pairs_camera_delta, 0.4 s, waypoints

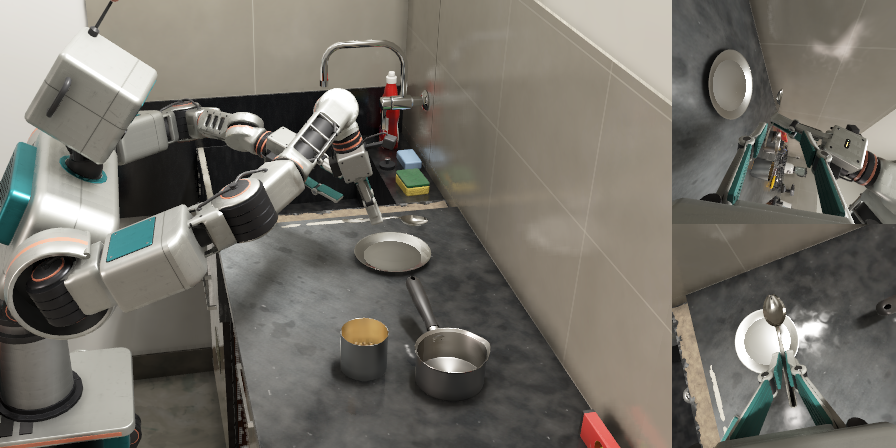R 84 -20 2107, 32 80 51, 8 51 -86, 8. L -1 -90 2152, 81 47 -36, 13 -74 -66, 58. Camera 2001, 1 -87 -49

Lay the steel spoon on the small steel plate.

R: position x=-5 y=+25 z=+65 rotation rx=+0.5 ry=-1.3 rz=-1.3 grip=-7 | L: position x=-23 y=-51 z=+62 rotation rx=+0.2 ry=-6.9 rz=-4.0
